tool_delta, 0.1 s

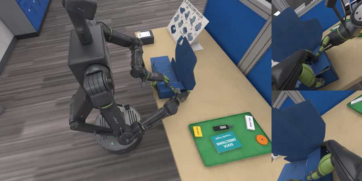R 232 810 593, -8 33 94, 97 23 1, 91, tips 14 -5 125, 21 101 125, 4 101 125, -13 101 122, -28 100 105. L 120 808 602, 32 94 -8, -94 31 -13, 59, tips 15 -10 124, 21 -83 125, 4 -83 125, -13 -83 122, -28 -86 110. Base. Camera 1664, -6 81 58, 100 7 0

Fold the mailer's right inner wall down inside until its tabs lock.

R497500500500499500499t497500500i500499500m500500500r500498500l500500500 L500500501499500500497t501497501i500500500m500500500r500500500l500500500
